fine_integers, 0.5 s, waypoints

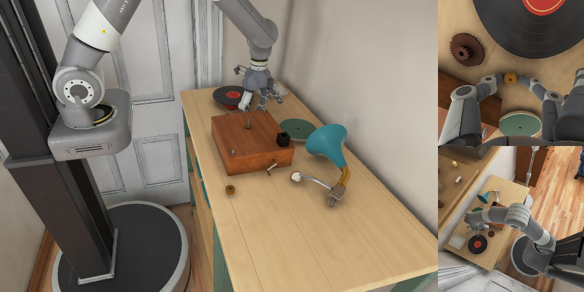R 602 84 24, 0 0 -100, 85 53 0, 35, tips 0 -30 176, 30 124 157, 0 28 178, -30 124 157. Base. Camera 282 -742 550, 17 77 -62, 98 -21 1
60194,8423,2440,-15258,-27446,35,3472,0,-3006,17559,3034,12449,15688,0,2796,17791,-3034,12431,15701,0,0,0

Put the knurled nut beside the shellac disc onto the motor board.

60211,8529,2371,-15266,-27462,9,2586,0,-2606,17559,3034,12445,15673,0,2346,17791,-3034,12442,15674,12,1,-1
